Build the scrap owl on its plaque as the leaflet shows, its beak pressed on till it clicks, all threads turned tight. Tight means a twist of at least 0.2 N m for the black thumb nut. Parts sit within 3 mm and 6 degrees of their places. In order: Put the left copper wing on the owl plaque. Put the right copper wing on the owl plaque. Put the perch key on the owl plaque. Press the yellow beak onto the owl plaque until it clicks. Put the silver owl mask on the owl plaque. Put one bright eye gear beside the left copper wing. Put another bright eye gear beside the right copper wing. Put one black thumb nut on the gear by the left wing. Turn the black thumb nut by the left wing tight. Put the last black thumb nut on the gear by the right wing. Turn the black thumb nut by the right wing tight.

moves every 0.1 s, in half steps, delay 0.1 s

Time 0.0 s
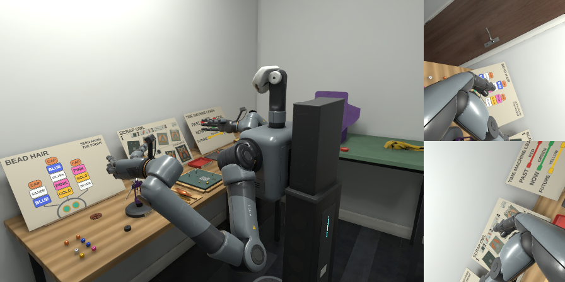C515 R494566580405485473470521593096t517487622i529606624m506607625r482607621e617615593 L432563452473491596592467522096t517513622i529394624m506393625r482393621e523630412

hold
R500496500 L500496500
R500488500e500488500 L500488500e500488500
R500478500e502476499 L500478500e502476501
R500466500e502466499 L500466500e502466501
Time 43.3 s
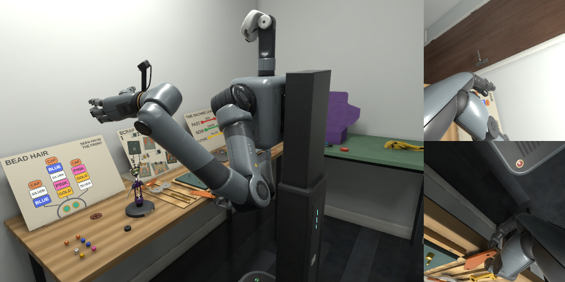C515 R500638516408502540493597479008t516529623i525564625m506544575r487540566e567592580 L430516444460491591588467535096t517513622i529394624m506393625r482393621e525583417

R494500502
R496500501
Rt501503500i500498500
Rt501505500i500496500
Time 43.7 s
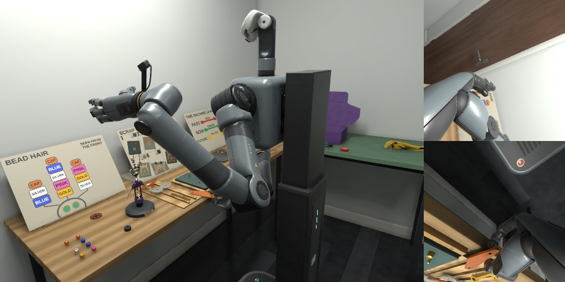C515 R498638517408502540493597479010t516528623i525565625m506544575r487540566e567592580 L430516444460491591588467535096t517513622i529394624m506393625r482393621e525583417

hold
Rt500504500i500496500
Rt500504500i500496500
Ri500496500
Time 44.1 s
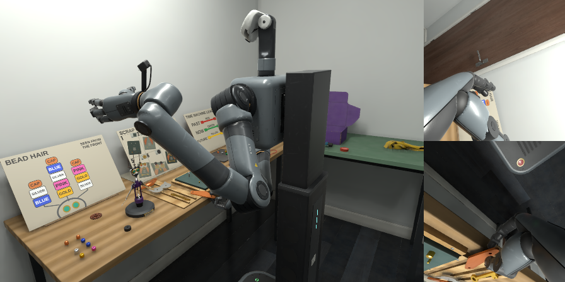C515 R498638517408502540493597479003t517533623i525561625m506544575r487540566e567592580 L430516444460491591588467535096t517513622i529394623m506393625r482393621e525583417

Rt500504500i500496500
Rt500504500i500496500
Rt500504500i500496500
Rt500504500i500495500
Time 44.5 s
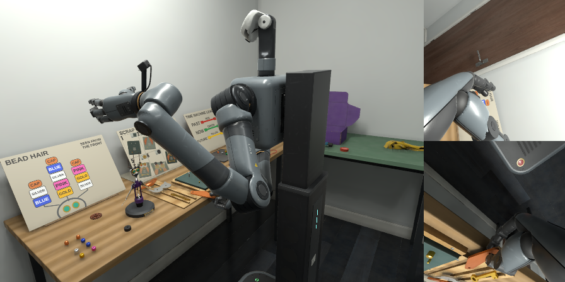C515 R498638517408502540493597479000t517537623i524557625m506544575r487540566e567592580 L430516444460491591588467535096t517513622i529394624m506393625r482393621e525583417

Rt500504500i500495500
Rt501509497i499491496m500500499r500500499
Rt502519492i498481490m500500497r500500497
Rt504527486i498474484
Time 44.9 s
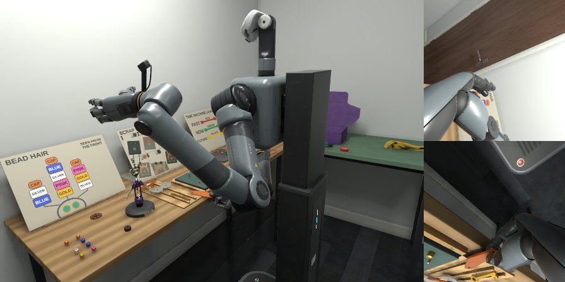C515 R498638517408502540493597479000t517539624i524553626m506544575r487540566e567592580 L430516444460491591588467535096t517513622i529394623m506393625r482393621e525583417

Ri498476486m500500497r500500497
R500498500t507525488i498476486m500500497r500500497
R501490502t509522490m500500497
R497482503t509519491i498481489m500500497r500500497
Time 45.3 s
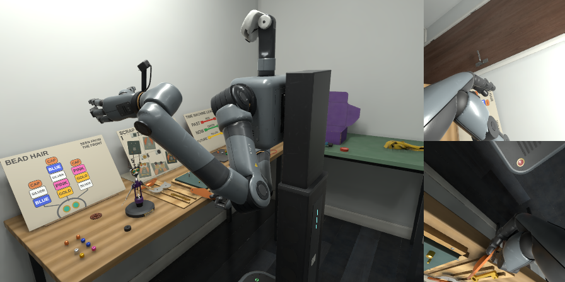C515 R498638517408502540493597479000t510547620i523546622m506544571r487541563e567592580 L430516444460491591588467535096t517513622i529394623m506393625r482393621e525583417

R495474504t510516493i499488493m500500497r500500497
R495470504
R495468506497500503500t510513494i500495496m500500497r500501497
R494466508492500507500
